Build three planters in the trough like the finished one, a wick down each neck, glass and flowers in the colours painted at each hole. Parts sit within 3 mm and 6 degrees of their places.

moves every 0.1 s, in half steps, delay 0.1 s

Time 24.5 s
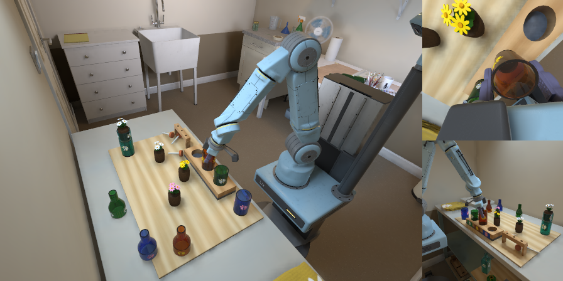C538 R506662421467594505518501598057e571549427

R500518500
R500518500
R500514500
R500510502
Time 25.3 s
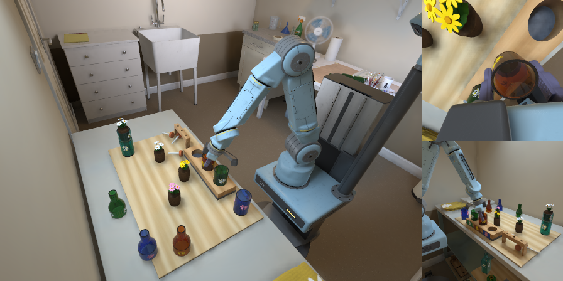C538 R506667421467594506518500598057e566551424

hold
R500502500500500500512
hold
R500500500
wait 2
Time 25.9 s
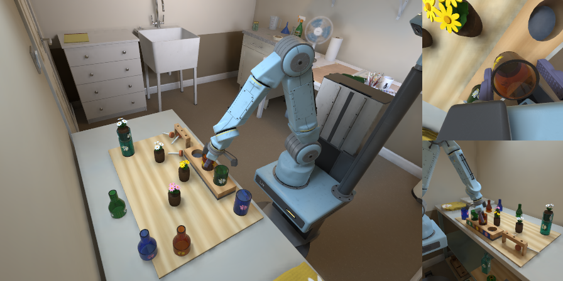C538 R506667421467594506518500598069e566551423

hold
R504488496
R509472491
R518446493
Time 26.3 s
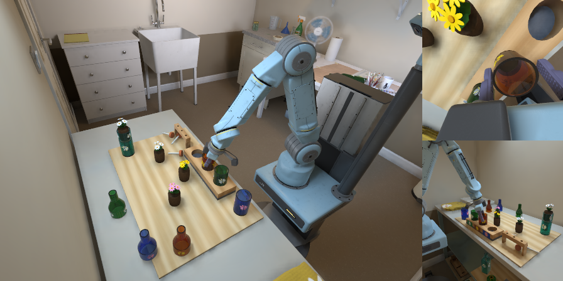C538 R506665421467594506518501598069e567550424

R526428492
R539428475
R547440455500500500503
R554460436
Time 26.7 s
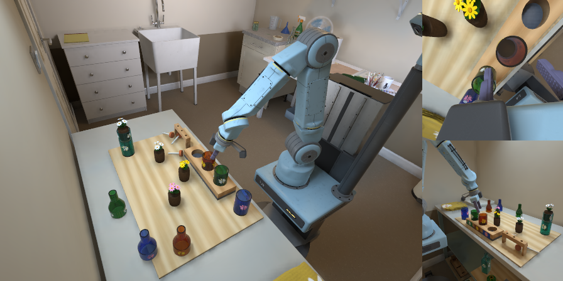C538 R513651417466594506518501598069e583545428

R559478426500500498500
R559494418
R557500418498500498500
R557506416498500498500
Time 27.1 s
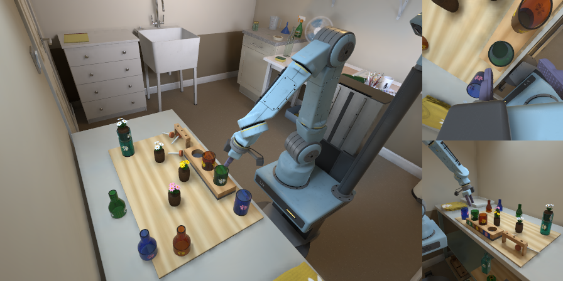C538 R526647401467594506518500598072e594543427

R557510416
R551516419500500498500
R547522423
R538526433500500496500
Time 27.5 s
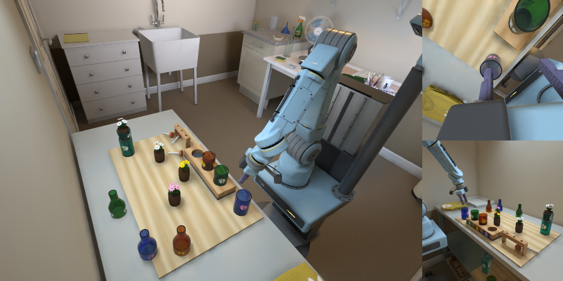C538 R538649383468595505519501598072e594544423

R527528448
R514524471
R505520486
R502512496
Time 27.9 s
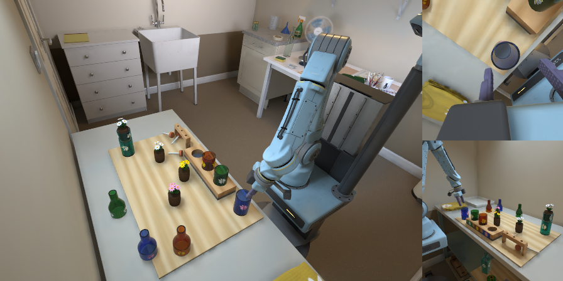C538 R543655373469595505518501598072e588545416

R500504498
hold
hold
hold
R494516498
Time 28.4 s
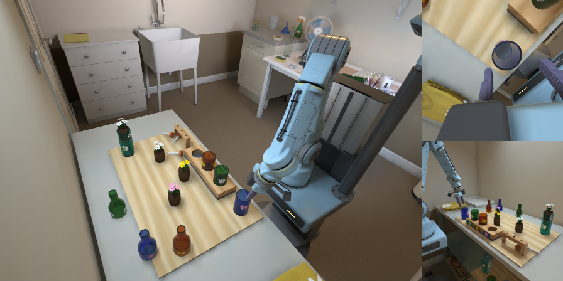C538 R543656373470595505518501598072e587546415

R490534497500498500500
R486548497500498500500
R484552499e452520467
R486546503
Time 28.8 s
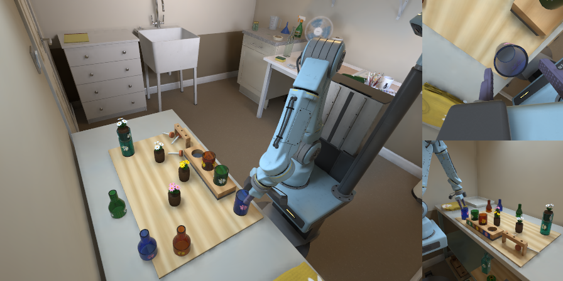C538 R541662372469595505518501598072e582548411

R490534507
R496520506
R496512504
R498506500
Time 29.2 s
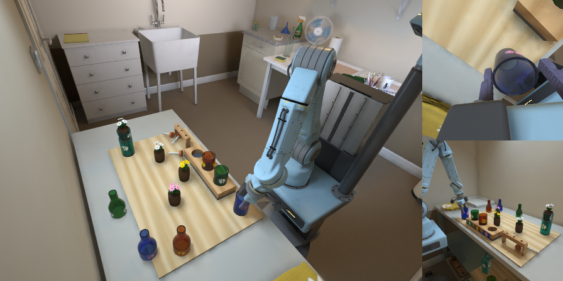C538 R539670373469595505518501598072e575551406

R498504500
hold
hold
R500498500500500500483
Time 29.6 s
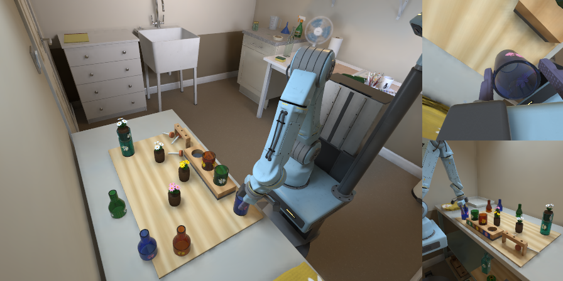C538 R538671373469595505518501598072e574551405

hold
R500500500
hold
R500500500500500500494
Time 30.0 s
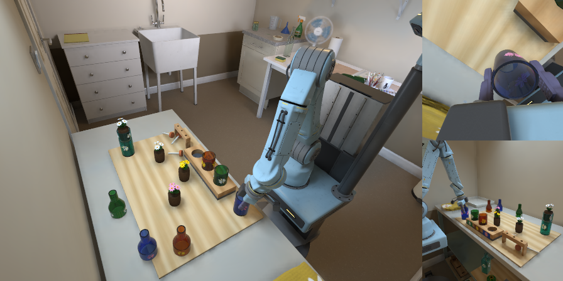C538 R538671373469595505518501598058e574551405

hold
hold
hold
R500482500
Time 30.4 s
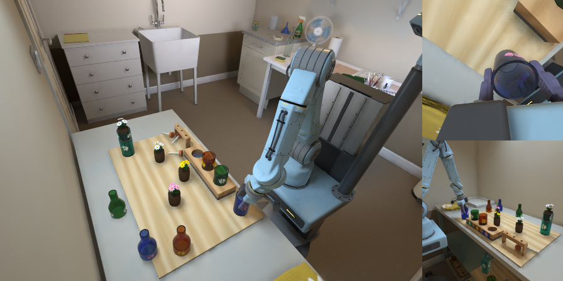C538 R538671373469595505518501598057e574551405

R500460502
R497432508500506500500
R489410515500512500500
R480402529500516500500
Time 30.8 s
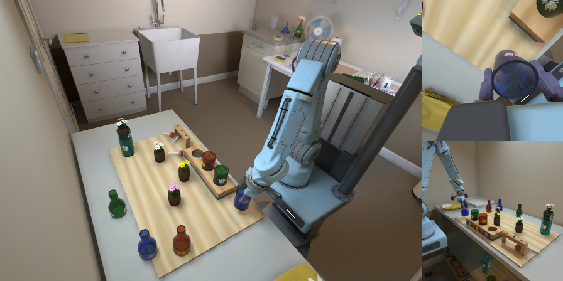C538 R538660375470595506521501598057e580548411

R471406542500520500500
R462418557500524500500
R454428569500524500500
R447442578500524500500
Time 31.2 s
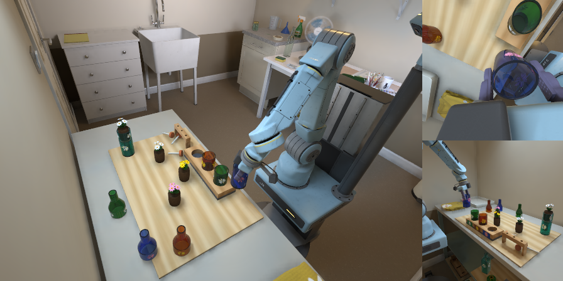C538 R531641385471595510536501593057e593544423

R441454584500524500500
R440468588500524500500
R440478590502524500500
R440488590502524500500
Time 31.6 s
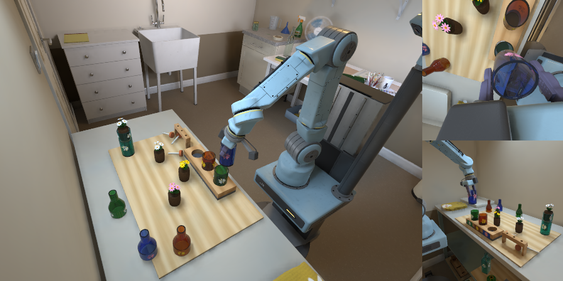C538 R518631403473595514552502585057e596543427

R438498592500524500500
R438510592500524500500
R440520590500524500500
R441532586502524502500
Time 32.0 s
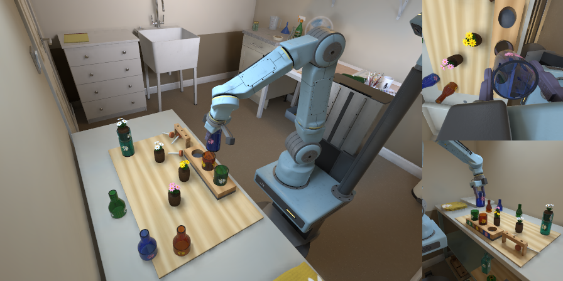C538 R505632423477595519567501575057e588544428

R445542582502524502500
R451558573500524500500
R458570563500524500500
R471574544500518500500
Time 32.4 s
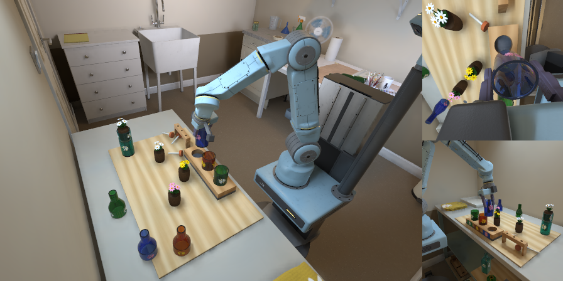C538 R493643441481595523579501561057e573548430

R484568525500512500500e442524508
R495550510e462518506
R498532502500502500500
R500516498
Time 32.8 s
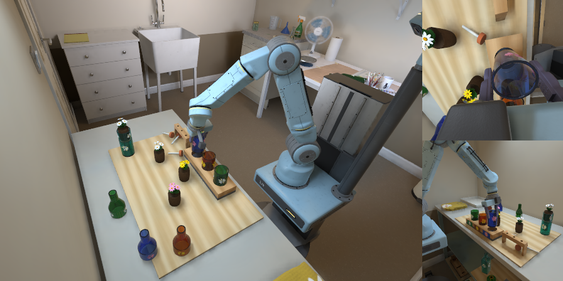C538 R490656446482595524583501555057e560553431

R500504500
hold
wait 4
R500502498502500500500
R498506498504500500500
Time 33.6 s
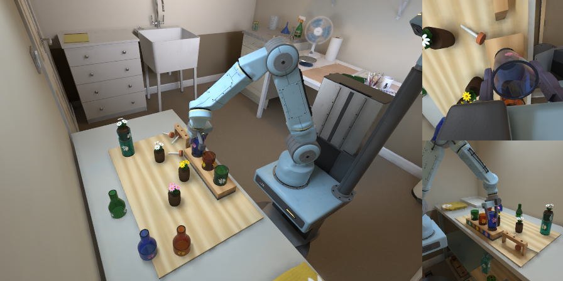C538 R490657446482595524584501555057e559554431

R498508498
R500508500
R502510502
R500510500
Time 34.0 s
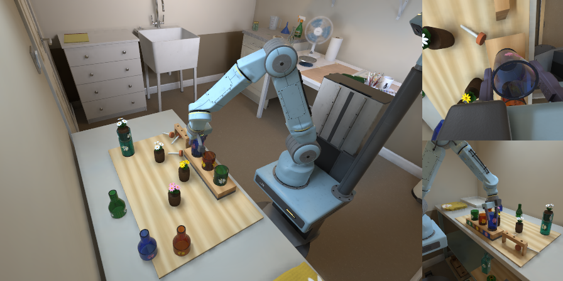C538 R489658445482595526584501555057e558555430

R500510500
R500510500
R500510500
R500512500
